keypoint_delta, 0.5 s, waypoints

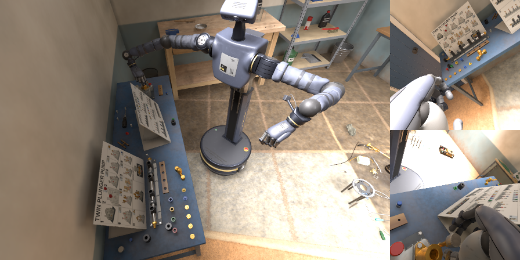R -449 894 1235, -1 100 -1, 66 -1 -75, 31, tips 15 24 124, 24 70 125, 6 70 125, -10 40 66, -21 39 59. L 316 706 496, 0 100 0, 95 0 32, 23, tips 17 -21 106, 16 -73 108, 6 -44 74, -10 -40 66, -21 -39 60. Base. Camera 1860, -3 77 63, 100 4 0

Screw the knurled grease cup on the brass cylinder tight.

R499500499484499482520499520t500499500i500501500m500501500r500500500l500500499 L500501500504500501496500498t499501501i500500500m500500500r500500500l500500500 B500500501
